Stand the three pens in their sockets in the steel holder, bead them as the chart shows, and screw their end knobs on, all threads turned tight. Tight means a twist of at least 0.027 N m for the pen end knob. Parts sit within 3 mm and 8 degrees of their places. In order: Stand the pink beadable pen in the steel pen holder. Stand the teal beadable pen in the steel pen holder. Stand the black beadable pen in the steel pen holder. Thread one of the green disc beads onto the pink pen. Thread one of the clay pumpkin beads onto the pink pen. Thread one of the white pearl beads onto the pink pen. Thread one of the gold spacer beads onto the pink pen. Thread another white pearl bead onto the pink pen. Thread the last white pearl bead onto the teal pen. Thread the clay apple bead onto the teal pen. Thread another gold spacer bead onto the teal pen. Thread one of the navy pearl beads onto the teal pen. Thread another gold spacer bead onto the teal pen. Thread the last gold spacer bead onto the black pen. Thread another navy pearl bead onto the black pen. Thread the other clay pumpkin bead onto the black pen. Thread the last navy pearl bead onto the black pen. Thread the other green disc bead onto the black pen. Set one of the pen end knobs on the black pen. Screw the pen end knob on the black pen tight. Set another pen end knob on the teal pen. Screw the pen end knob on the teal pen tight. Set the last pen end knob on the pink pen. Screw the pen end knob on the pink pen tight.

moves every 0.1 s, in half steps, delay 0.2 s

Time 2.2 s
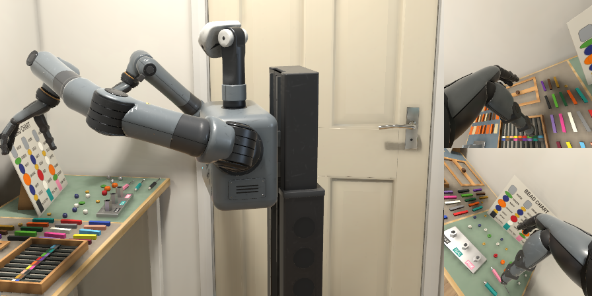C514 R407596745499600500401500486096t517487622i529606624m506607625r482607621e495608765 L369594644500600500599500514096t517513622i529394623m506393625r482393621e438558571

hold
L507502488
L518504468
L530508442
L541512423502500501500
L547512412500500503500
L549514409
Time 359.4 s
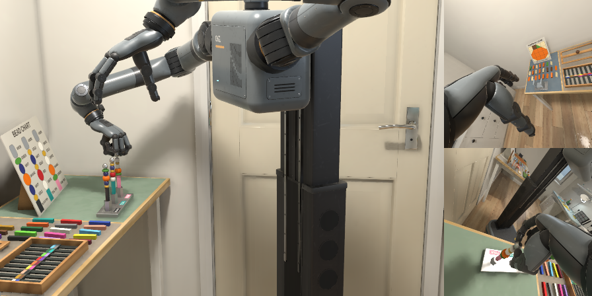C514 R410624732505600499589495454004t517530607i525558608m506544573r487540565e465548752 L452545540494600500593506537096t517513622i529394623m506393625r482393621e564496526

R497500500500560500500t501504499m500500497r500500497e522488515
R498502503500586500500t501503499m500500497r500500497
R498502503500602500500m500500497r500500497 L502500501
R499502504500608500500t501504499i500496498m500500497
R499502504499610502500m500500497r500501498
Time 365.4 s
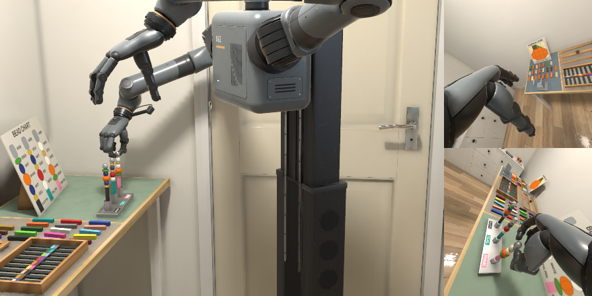C514 R409624734498600495457494410011t517527607i526565609m506544575r487541566e499540763 L453545540494600500593506537096t517513622i529394623m506393625r482393621e564496526

R501500496501388498500e397516472
R504500498501390498500e401504470
R506498499501390498500
R504498501504402498500
R504500501504420498500
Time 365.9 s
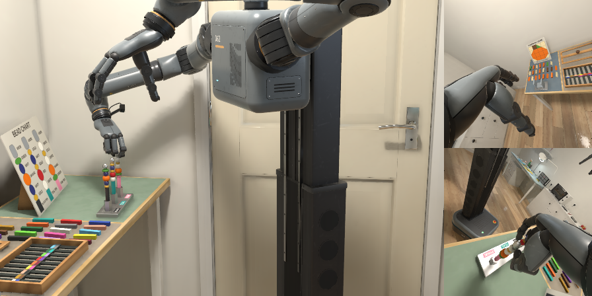C514 R409624732503600495556494418011t517527607i526565609m506544575r487541566e474546757 L452545540494600500593506537096t517513622i529394623m506393625r482393621e564496526

R504500501503450500500
R502500501503482500500
hold
hold
hold
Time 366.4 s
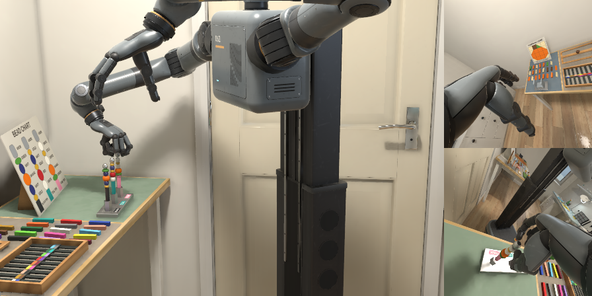C514 R410624732506600499589495454011t517527607i526565609m506544575r487541566e465548752 L452545540494600500593506537096t517513622i529394623m506393625r482393621e564496526

hold
R500500497
R500500497
hold
hold
R502500501
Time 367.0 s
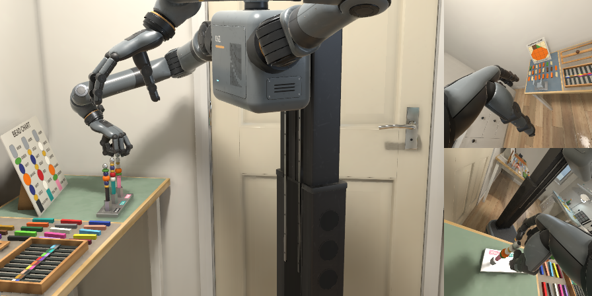C514 R410624732506600499589495454011t517527607i526565609m506544575r487541566e465549752 L452545540494600500593506537096t517513622i529394623m506393625r482393621e564496526

R502500504t501502501i500497500
Rt501504501i500495500
Ri499495500
Rt500504500i500495500
Ri500495500
Rt500498499i500499499
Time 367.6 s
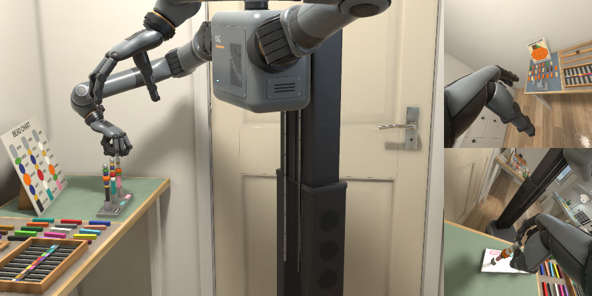C514 R410624732506600499589495454006t517530608i525561609m506544575r487541566e465549752 L452545540494600500593506537096t517513622i529394623m506393625r482393621e564496526

Rt501500498i500497498m500500499r500500499
Rt501504498i500496497m500500497r500500497
R500500500500504500500t501505498
R498500499500530500500t501506498i500495498m500500497r500500497
R498500499500560500500m500500497r500500497e523488516
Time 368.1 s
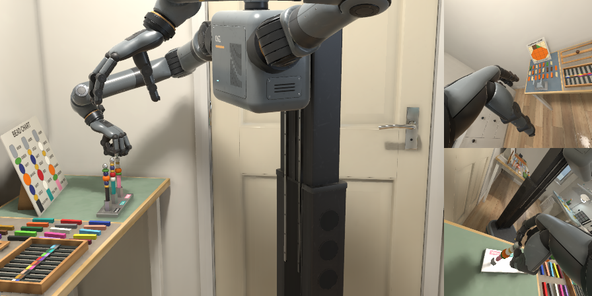C514 R410624732506600499589495454004t518530607i525558608m506544574r487541565e465549752 L452545540494600500593506537096t517513622i529394623m506393625r482393621e564496526

R499500502500586500500m500500497
R496500502499602502500m500500497r500500497
R498500503499610502500m500500497r500500497
R498498503499612502500
R499500504499610502500t501505499m500500497r500501497e593464528
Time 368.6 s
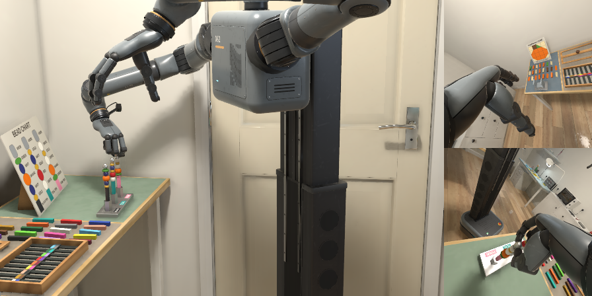C514 R409625732504600497555495416003t517531607i525557608m506544569r487541561e474546757 L452545540494600500593506537096t517513622i529394623m506393625r482393621e564496526

R499500504499608502500
R499500504499602502500
R501500506500594500500m500501498r500501499e547430512
R502500504499574502500
R501500498500546503500
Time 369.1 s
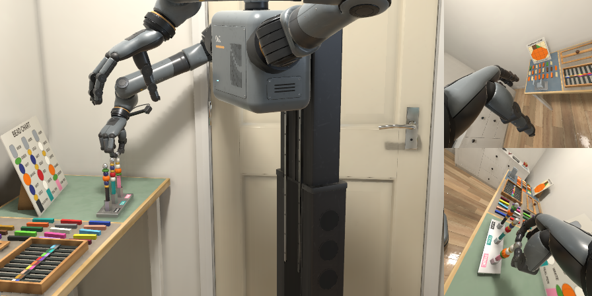C514 R408624734498600495448495415003t517531607i525557609m506544565r487542557e497536764 L452545540494600500593506537096t517513622i529394623m506393625r482393621e564496526

R500500500500530503500e486448499
R502502501499524502500e503480500
R503500500500522500500e526516503
R504500498500522500500e548548500
R501500498499522502500
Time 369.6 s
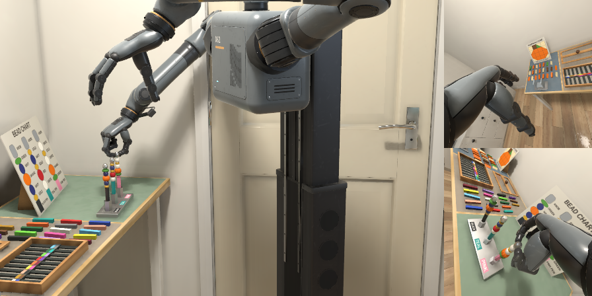C514 R408624734495600496416494447003t517531607i525557609m506545564r486543556e497520765 L452545540494600500593506537096t517513622i529394623m506393625r482393621e564496526

R502500501499524502500
R500500500500524500500e552568485
R500500500502528501500
R500500500502544501500
R503500500500562500500
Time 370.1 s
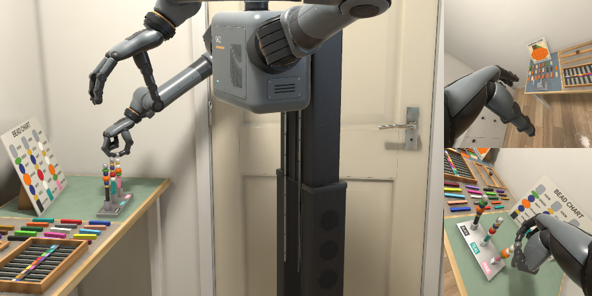C514 R409624734495600497406494466003t517531607i525557609m506545564r486543556e511537763 L452545540494600500593506537096t517513622i529394623m506393625r482393621e564496526

R504500501500572500500
R504500501502588501500
R503500500503602500500e497624388
R503500500501608498500
R501502498501610498500
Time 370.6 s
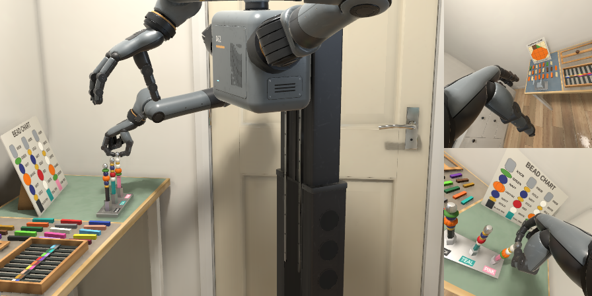C514 R410624734493600500404494527003t517531607i525557609m506545564r486543556e525570743 L453545540494600500593506537096t517513622i529394623m506393625r482393621e564496526

R502502497501610498500e418570417
R504500495501606498500e404552431
R502500497502592497500
R501500498502576497500t501504498i500496498
R501500498502542497500t500501499i500499499
